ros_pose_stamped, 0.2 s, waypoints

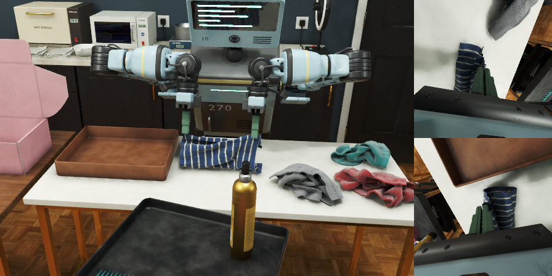R 479 -141 936, 30 -2 -95, -95 8 -30, 2. L 486 82 933, 30 -2 -95, 95 -9 30, 2. Base. Camera 1674 38 1477, -90 -8 -43, -9 100 1
right_pose: {position: {x: 0.4788, y: -0.1415, z: 0.9357}, orientation: {x: -0.671, y: 0.726, z: -0.110, w: 0.103}}
right_gripper: {position: 0.0016}
left_pose: {position: {x: 0.4858, y: 0.0820, z: 0.9335}, orientation: {x: 0.733, y: 0.664, z: 0.104, w: 0.110}}
left_gripper: {position: 0.0020}
base: {forward: 0.0000, left: 0.0000, turn_left: 0.000}

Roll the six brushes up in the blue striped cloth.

right_pose: {position: {x: 0.4567, y: -0.1405, z: 0.9303}, orientation: {x: -0.668, y: 0.728, z: -0.113, w: 0.107}}
right_gripper: {position: 0.0037}
left_pose: {position: {x: 0.4668, y: 0.0822, z: 0.9270}, orientation: {x: 0.731, y: 0.664, z: 0.105, w: 0.115}}
left_gripper: {position: 0.0039}
base: {forward: 0.0001, left: 0.0000, turn_left: 0.000}
